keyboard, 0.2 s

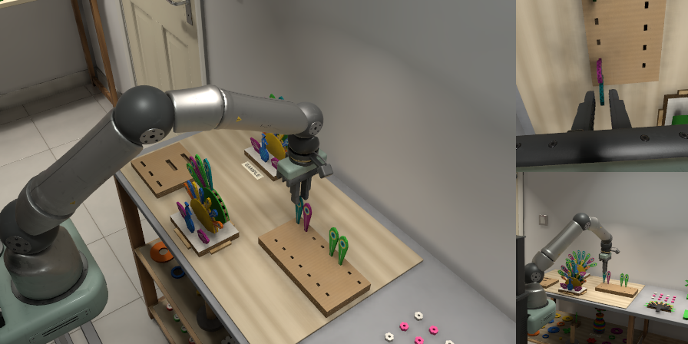R 98 846 890, 0 100 0, -82 0 -57, 18. Camera 971, 0 65 76, 100 0 0

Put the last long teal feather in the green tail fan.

> f11
